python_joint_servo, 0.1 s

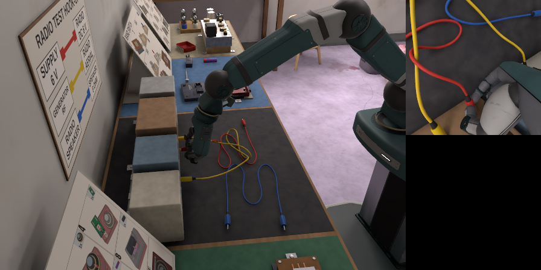R joints 0 39 80 37 -104, 724 -31 46, 47 -58 -66, 8 78 -62, 2, tips 17 34 107, 19 56 109, 7 45 62. Torso joints 472. Base. Camera 833 772 655, -16 -81 -57, -98 22 -3
arm.servo_j([-0.008, 0.675, 1.392, 0.638, -1.807])
arm.gripper.move(0.002)
arm.move_thumb(0.017, 0.034, 0.107)
arm.move_index(0.019, 0.056, 0.109)
arm.move_middle(0.007, 0.045, 0.062)
torso.move(0.472)
base.move(0.000, 0.000, 0.000)

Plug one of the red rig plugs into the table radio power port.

arm.servo_j([-0.006, 0.680, 1.383, 0.639, -1.808])
arm.gripper.move(0.000)
arm.move_thumb(0.018, 0.049, 0.098)
arm.move_index(0.022, 0.042, 0.099)
